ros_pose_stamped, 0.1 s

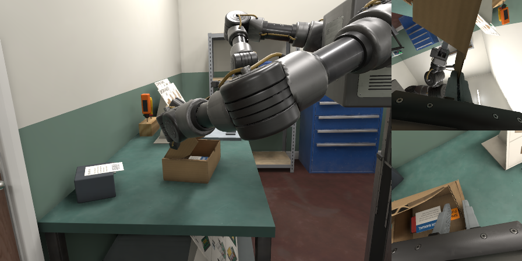R 545 -105 149, 67 -2 -74, -9 -99 -5, 25. L 544 86 241, -2 -100 0, 83 -1 56, 2. Base. Camera 329 951 396, 24 -94 -24, -97 -23 -4
right_pose: {position: {x: 0.5447, y: -0.1054, z: 0.1494}, orientation: {x: -0.931, y: 0.053, z: -0.360, w: 0.008}}
right_gripper: {position: 0.0247}
left_pose: {position: {x: 0.5439, y: 0.0863, z: 0.2411}, orientation: {x: 0.627, y: 0.325, z: -0.337, w: 0.623}}
left_gripper: {position: 0.0023}
base: {forward: 0.0000, left: 0.0000, turn_left: 0.000}

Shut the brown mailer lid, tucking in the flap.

right_pose: {position: {x: 0.5291, y: -0.1120, z: 0.1681}, orientation: {x: -0.932, y: 0.070, z: -0.354, w: 0.008}}
right_gripper: {position: 0.0502}
left_pose: {position: {x: 0.5438, y: 0.0865, z: 0.2408}, orientation: {x: 0.627, y: 0.325, z: -0.337, w: 0.623}}
left_gripper: {position: 0.0000}
base: {forward: -0.0001, left: 0.0000, turn_left: 0.000}
